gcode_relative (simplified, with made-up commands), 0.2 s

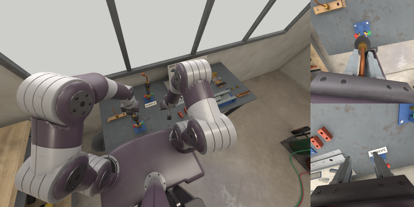R 327 -227 1018, 29 -4 -96, 14 99 0, 51. L 314 2 1116, 0 1 -100, -39 -92 -1, 22. Base. Camera 4 -26 1725, 47 -18 -86, -36 -93 0

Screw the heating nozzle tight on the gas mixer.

T2 G91 G1 X-0.3 Y0.4 Z0.0 A-0.1 B0.0 C-0.3 S12.6
